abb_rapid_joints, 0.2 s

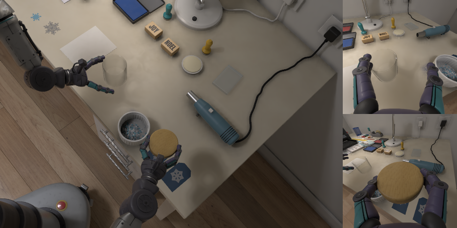R joints 80 -6 68 55 17 -11 -17, 416 187 162, 27 90 -34, 96 -29 -1, 63, tips 0 -37 96, 8 37 97, -8 37 97. L joints 85 99 37 130 -38 62 31, 253 385 108, 83 37 -41, 38 -92 -7, 83, tips 0 50 96, 8 -49 97, -8 -49 97. Torso joints 416. Camera 355 -37 902, 10 38 -92, 99 5 12
T_ROB_R: MoveAbsJ [79.8,-6.0,67.8,54.6,17.2,-11.0,-17.0], vmax, fine, tool0;
T_ROB_R: g_MoveTo 62.6;
T_ROB_R: Set_thumb [0.0,-37.1,96.3];
T_ROB_R: Set_index [7.6,36.6,97.1];
T_ROB_R: Set_middle [-7.6,37.0,97.0];
T_ROB_L: MoveAbsJ [84.8,99.2,36.6,129.8,-37.7,61.7,31.4], vmax, fine, tool0;
T_ROB_L: g_MoveTo 83.2;
T_ROB_L: Set_thumb [0.0,50.2,96.0];
T_ROB_L: Set_index [7.6,-49.3,96.6];
T_ROB_L: Set_middle [-7.6,-49.1,96.7];
Set_torso [415.6];

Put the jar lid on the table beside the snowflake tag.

T_ROB_R: MoveAbsJ [76.9,-6.4,71.4,55.5,16.5,-5.4,-19.5], vmax, fine, tool0;
T_ROB_R: g_MoveTo 47.8;
T_ROB_R: Set_thumb [0.0,-2.5,88.7];
T_ROB_R: Set_index [7.6,8.8,93.2];
T_ROB_R: Set_middle [-7.6,8.2,93.1];
T_ROB_L: MoveAbsJ [84.4,103.2,50.9,134.8,-18.5,50.4,9.4], vmax, fine, tool0;
T_ROB_L: g_MoveTo 82.8;
T_ROB_L: Set_thumb [0.0,50.2,95.6];
T_ROB_L: Set_index [7.6,-49.2,96.7];
T_ROB_L: Set_middle [-7.6,-49.6,96.7];
